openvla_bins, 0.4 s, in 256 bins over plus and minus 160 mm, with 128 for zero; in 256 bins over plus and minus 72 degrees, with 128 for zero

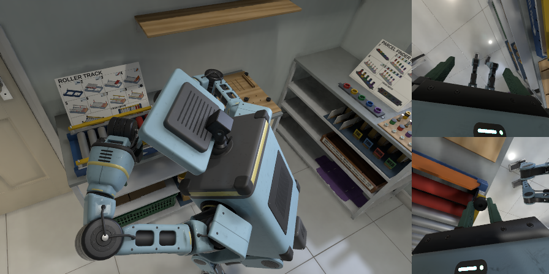R -196 -24 1334, -7 65 76, 88 40 -26, 29. L -261 114 961, -7 66 75, 31 -70 64, 110. Base. Camera 1880, 7 -66 -75

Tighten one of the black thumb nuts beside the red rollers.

128 127 128 132 88 82 102 128 128 128 128 128 128 255 128 128 128
